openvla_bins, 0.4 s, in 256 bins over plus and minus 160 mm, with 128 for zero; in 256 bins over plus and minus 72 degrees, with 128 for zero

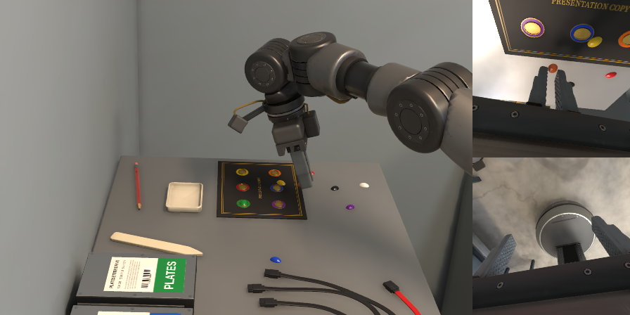R 779 99 1181, -4 90 43, 99 10 -12, 110. L 119 35 1314, 29 88 37, 13 -42 90, 13. Camera 629, 4 -90 -43

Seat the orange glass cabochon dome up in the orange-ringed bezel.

128 128 128 128 128 128 255 117 116 150 129 79 105 27
